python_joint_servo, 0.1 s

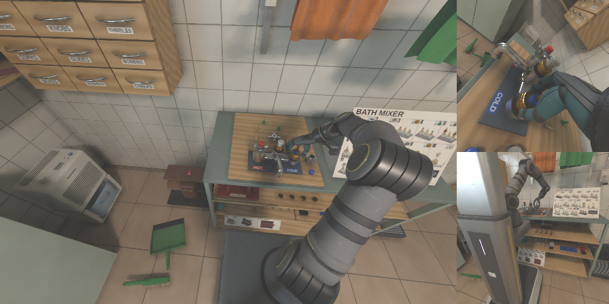R joints 34 31 13 90 32 68 -111, 485 -77 853, 0 0 -100, 28 96 0, 34, tips 13 15 104, 18 61 105, 4 62 105. Torso joints 439. Base. Camera 16 165 1406, 63 6 -77, 9 -100 0
arm.servo_j([0.595, 0.544, 0.231, 1.564, 0.565, 1.189, -1.935])
arm.gripper.move(0.034)
arm.move_thumb(0.013, 0.015, 0.104)
arm.move_index(0.018, 0.061, 0.105)
arm.move_middle(0.004, 0.062, 0.105)
torso.move(0.439)
base.move(0.000, 0.000, 0.000)

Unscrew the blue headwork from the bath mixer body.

arm.servo_j([0.538, 0.759, 0.284, 1.226, 0.337, 1.555, -2.216])
arm.gripper.move(0.019)
arm.move_thumb(0.013, 0.043, 0.095)
arm.move_index(0.017, 0.045, 0.101)
arm.move_middle(0.004, 0.053, 0.102)
